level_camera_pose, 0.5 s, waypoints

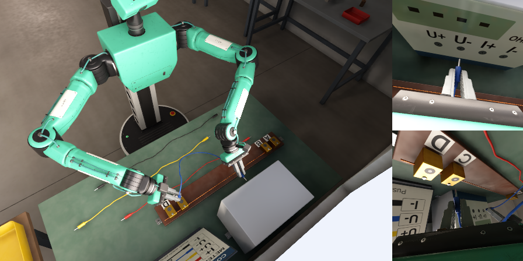R -66 980 335, 76 64 -7, 9 0 100, 12. L 208 981 442, 37 76 -53, -82 0 -58, 12. Base. Camera 1088, 1 83 56, 100 -1 0
R484745334576564493509500600012 L552745361537576447418500442012 B500500500

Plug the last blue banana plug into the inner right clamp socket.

R485749334577564492510500600000 L555746358536577447418500443000
